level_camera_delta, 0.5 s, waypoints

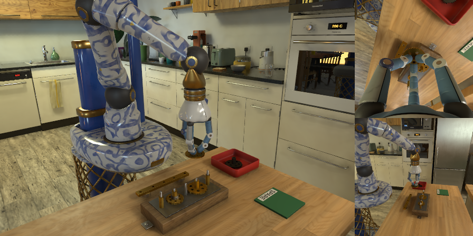R 44 323 695, 0 100 1, 61 0 -79, 9, tips 0 -12 146, 11 6 146, -11 6 146. Base. Camera 1288, -1 31 95, 100 2 0

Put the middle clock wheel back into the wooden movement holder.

R472503396500500500491t500505498i493497497m508495495 B500500500
